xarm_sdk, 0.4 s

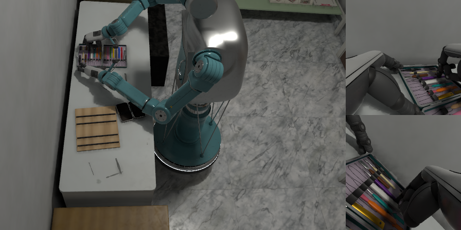R 600 -191 195, 27 -9 -96, 96 2 27, 0, tips 21 44 81, 17 47 124, 6 43 75. L 574 -62 200, 4 -82 -57, -100 1 -8, 96, tips 15 12 123, 21 -106 124, 4 -106 125. Base. Camera 435 1192 1598, -15 -56 -82, -99 7 13
right.set_servo_cartesian([599.5, -190.6, 194.9, 164.1, 5.0, 89.5])
right.set_gripper_position(0)
right.move_thumb(21.0, 44.0, 80.5)
right.move_index(17.3, 47.1, 124.3)
right.move_middle(6.0, 43.4, 74.5)
left.set_servo_cartesian([574.3, -61.8, 199.7, -171.9, -54.6, -97.4])
left.set_gripper_position(850)
left.move_thumb(14.9, 12.4, 122.9)
left.move_index(21.2, -105.7, 124.2)
left.move_middle(3.8, -106.1, 124.7)
base.move(0.0, 0.0, 0.0)

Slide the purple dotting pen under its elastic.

right.set_servo_cartesian([599.0, -173.5, 194.9, 164.1, 5.0, 89.5])
right.move_thumb(20.6, 44.4, 79.8)
right.move_index(17.0, 47.6, 124.8)
right.move_middle(6.2, 43.6, 74.9)
left.set_servo_cartesian([574.4, -61.7, 199.7, -171.9, -54.6, -97.4])
left.move_thumb(15.1, 12.3, 122.9)
left.move_middle(3.8, -106.1, 125.7)
base.move(0.0, 0.1, 0.0)
